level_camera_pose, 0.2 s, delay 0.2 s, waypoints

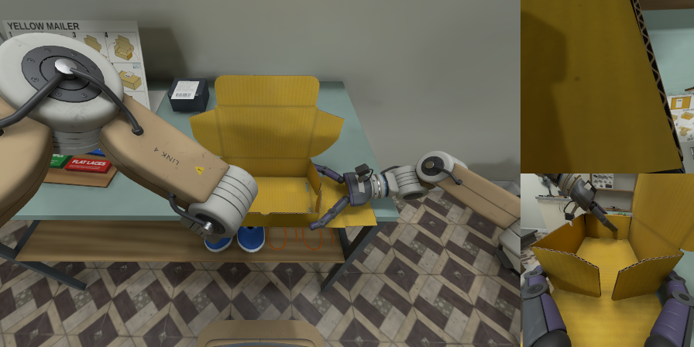R 117 485 338, -98 21 2, 2 -2 100, 126, tips 0 -90 136, 0 89 137. L -97 476 362, -7 65 76, -100 -5 -4, 18, tips 0 20 144, 0 -14 144. Base. Head 0 50. Camera 516, 0 77 64, 100 0 0
R529621334402521502502498600126t500500500i500500500 L476619341493565576400495496018t500500500i500500500 B500500500 E500500

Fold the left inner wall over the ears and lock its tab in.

Rt500503502i500497502 L474620341498564577400498499000t500474487i500538476 B500500499
